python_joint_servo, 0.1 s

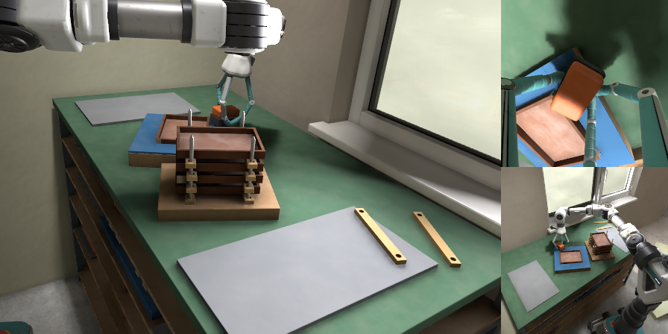R joints 59 92 -62 76 -80 82 -42, 433 -623 856, 4 12 -99, -90 -43 -9, 37, tips 0 -40 199, 6 17 194, -5 17 194. Torso joints 294. Base. Camera -738 -484 1290, 88 -17 -44, -15 -99 8
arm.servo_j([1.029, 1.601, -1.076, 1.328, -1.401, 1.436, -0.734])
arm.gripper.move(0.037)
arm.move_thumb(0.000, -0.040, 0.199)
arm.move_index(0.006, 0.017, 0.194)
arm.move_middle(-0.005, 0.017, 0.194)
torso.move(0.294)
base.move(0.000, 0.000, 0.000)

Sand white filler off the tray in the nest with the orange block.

arm.servo_j([0.998, 1.654, -1.091, 1.357, -1.362, 1.403, -0.757])
arm.gripper.move(0.022)
arm.move_thumb(0.000, -0.004, 0.189)
arm.move_index(-0.006, -0.004, 0.186)
arm.move_middle(0.005, -0.005, 0.186)
base.move(0.000, 0.000, -0.001)
